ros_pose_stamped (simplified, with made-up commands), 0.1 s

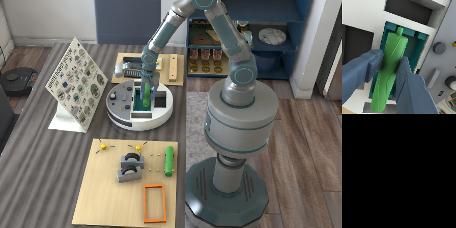R 476 -12 861, 15 2 -99, 99 3 15, 28. Base. Camera 337 1475 2103, 0 -74 -67, -100 -2 2
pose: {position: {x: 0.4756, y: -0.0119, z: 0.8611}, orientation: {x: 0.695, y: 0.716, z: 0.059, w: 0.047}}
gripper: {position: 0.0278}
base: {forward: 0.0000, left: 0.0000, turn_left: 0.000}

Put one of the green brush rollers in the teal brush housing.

pose: {position: {x: 0.4764, y: -0.0120, z: 0.8585}, orientation: {x: 0.694, y: 0.716, z: 0.058, w: 0.047}}
gripper: {position: 0.0180}
